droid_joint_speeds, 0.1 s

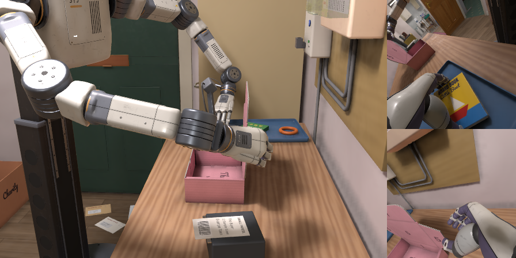R joints 58 26 -59 45 122 -56 -15, 684 -112 976, -31 76 -57, 93 36 -1, 30, tips 15 25 124, 21 69 125, 4 70 125, -13 70 121, -27 72 109. L joints 58 74 -111 72 152 -51 -128, 357 469 787, 1 -2 -100, -10 99 -3, 96, tips 15 13 122, 21 -109 122, 4 -109 124, -12 -109 120, -28 -103 103. Torso joints 795. Base. Camera 976 -938 1331, -44 83 -34, 89 46 -2

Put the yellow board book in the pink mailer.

[-0.02, 0.03, 0.00, 0.05, 0.00, 0.01, 0.01, 0.69, 0.000, 0.000, 0.000, 0.000, 0.000, 0.000, 0.000, 0.000, 0.000, 0.000, 0.000, 0.000, 0.000, 0.000, 0.000, 0.17, 0.20, 0.01, 0.28, -0.23, 0.00, 0.23, 0.04, -0.011, 0.004, 0.004, 0.000, 0.000, 0.000, 0.000, 0.000, 0.000, 0.000, 0.000, 0.000, 0.000, 0.000, 0.000, 0.001, 0.000, 0.000, 0.00]
